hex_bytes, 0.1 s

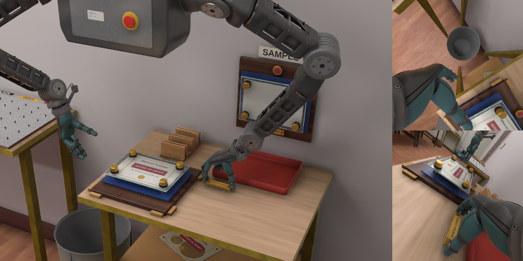R 89 1001 1502, 0 100 0, -89 0 46, 85, tips 15 -5 125, 24 95 126, 6 95 126, -10 42 56. L -360 931 1619, 78 50 -37, 45 -87 -21, 96, tips 15 12 123, 24 -106 124, 6 -106 125, -10 -41 66. Base. Camera 1025, 1 47 88, 100 -1 0

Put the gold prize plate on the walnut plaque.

87087E740800800800439800800800800800800800800800800800800800800800800800800000800800800800800800800800800800800800800800800
